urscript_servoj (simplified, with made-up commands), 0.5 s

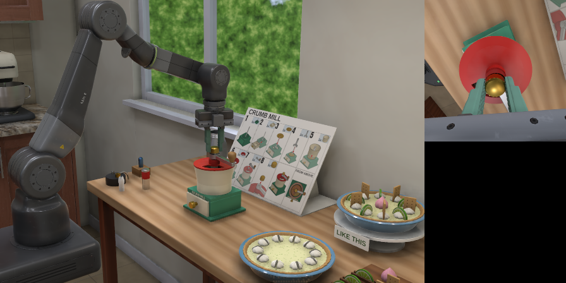R joints 1 35 74 0 70 110, 591 -70 1070, 0 0 -100, 94 -35 0, 28. Torso joints 502. Base. Camera -329 -1253 1500, 59 76 -26, 79 -61 0
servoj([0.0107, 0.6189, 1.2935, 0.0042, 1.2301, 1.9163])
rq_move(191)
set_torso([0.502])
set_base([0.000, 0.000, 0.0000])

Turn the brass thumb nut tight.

servoj([0.0079, 0.6201, 1.2959, -0.0064, 1.2242, 2.4703])
rq_move(254)
